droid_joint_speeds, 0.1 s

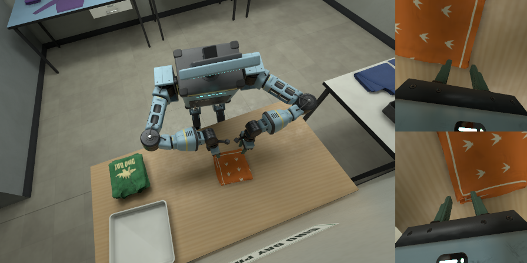R joints 113 22 -102 117 -107 68 6, 400 -3 54, 9 21 -97, 100 2 10, 44. L joints 106 51 -95 130 -110 71 -7, 397 154 52, 11 -20 -97, -99 -4 -11, 44. Torso joints 395. Base. Camera 834 -109 1131, -49 0 -87, 13 99 -7

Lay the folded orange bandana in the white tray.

[-0.06, -0.01, -0.03, -0.06, -0.06, -0.04, -0.03, 0.60, -0.05, 0.02, -0.03, 0.03, -0.08, -0.02, 0.02, 0.60, 0.000, 0.000, 0.000, 0.00]
